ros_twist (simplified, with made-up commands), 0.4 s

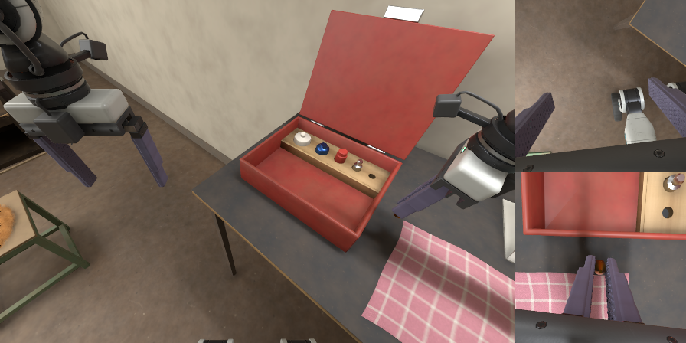R 366 -292 98, 13 11 -99, 67 -75 0, 15. L 399 250 149, 0 0 -100, 0 -100 0, 128. Head 0 48. Camera 149 0 445, 67 0 -74, 0 -100 0

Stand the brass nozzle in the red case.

right_twist: {linear: {x: 0.195, y: -0.003, z: 0.076}, angular: {x: 0.02, y: 0.00, z: -0.10}}
right_gripper: {position: 0.013}
left_twist: {linear: {x: 0.000, y: 0.000, z: 0.000}, angular: {x: 0.00, y: 0.00, z: 0.00}}
left_gripper: {position: 0.128}
head: {pan: 0.00, tilt: 0.00}
